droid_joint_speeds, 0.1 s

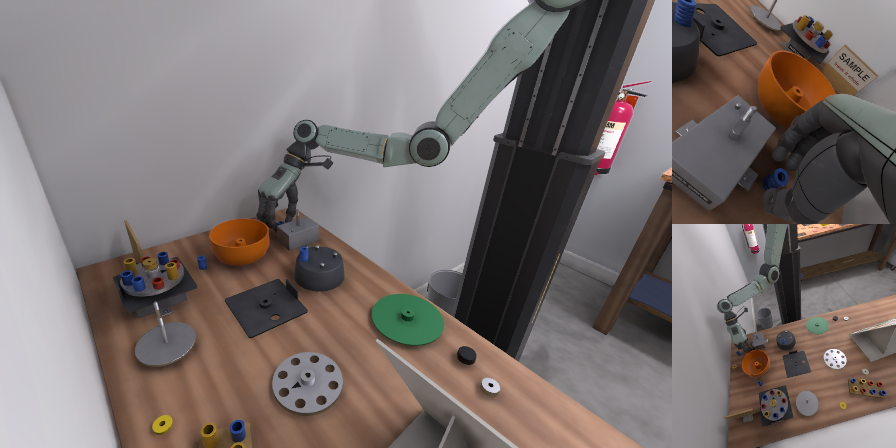R joints 58 24 70 33 -77 -66, 487 -429 895, 0 0 -100, 100 9 0, 34, tips 20 30 148, 31 83 149, 8 83 150, -13 48 80. Torso joints 783. Base. Camera 969 372 1401, -57 -66 -48, -77 64 3

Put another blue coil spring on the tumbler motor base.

[0.00, 0.00, -0.02, 0.00, 0.02, -0.01, 0.71, 0.000, 0.000, 0.000, 0.000, 0.000, 0.000, 0.000, 0.000, 0.000, 0.000, 0.000, 0.000, 0.000, 0.000, 0.000, 0.00]
